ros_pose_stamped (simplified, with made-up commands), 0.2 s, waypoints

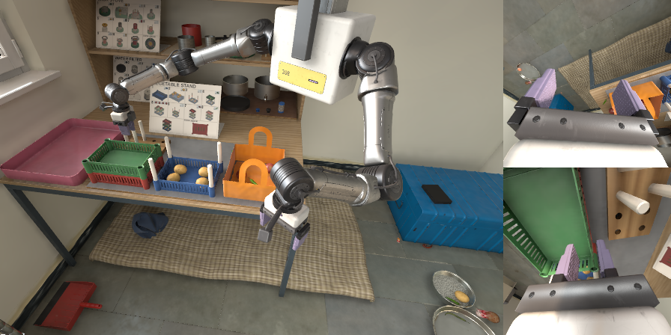R 550 -577 198, 0 0 -100, -81 -59 0, 32. L 550 301 287, 0 0 -100, 0 -100 0, 94. Base. Camera 903 498 813, -58 -51 -63, -68 73 4
right_pose: {position: {x: 0.5502, y: -0.5774, z: 0.1983}, orientation: {x: 0.890, y: -0.455, z: 0.003, w: 0.000}}
right_gripper: {position: 0.0319}
left_pose: {position: {x: 0.5504, y: 0.3013, z: 0.2873}, orientation: {x: -1.000, y: 0.000, z: 0.000, w: 0.000}}
left_gripper: {position: 0.0940}
base: {forward: 0.0000, left: 0.0000, turn_left: 0.000}

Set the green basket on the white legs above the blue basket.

right_pose: {position: {x: 0.5499, y: -0.5769, z: 0.1653}, orientation: {x: 0.890, y: -0.455, z: 0.002, w: 0.000}}
left_pose: {position: {x: 0.5504, y: 0.3014, z: 0.2873}, orientation: {x: -1.000, y: 0.000, z: 0.000, w: 0.000}}
base: {forward: -0.0001, left: 0.0000, turn_left: 0.000}
